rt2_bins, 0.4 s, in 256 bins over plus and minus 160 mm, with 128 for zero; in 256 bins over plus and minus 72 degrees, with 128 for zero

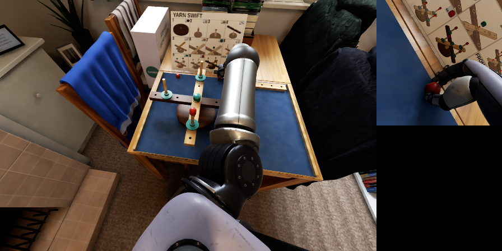R 359 -705 25, 0 -1 -100, 71 -70 0, 18, tips 13 23 105, 20 55 105, 5 54 106, -8 34 51. Base. Head -52 59. Camera 92 -56 593, 32 -40 -86, -78 -62 0

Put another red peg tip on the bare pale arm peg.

0 129 128 157 128 128 128 245 128 128 128 128 128 128 128 128 128 128 129 127 128 128 128 128 128
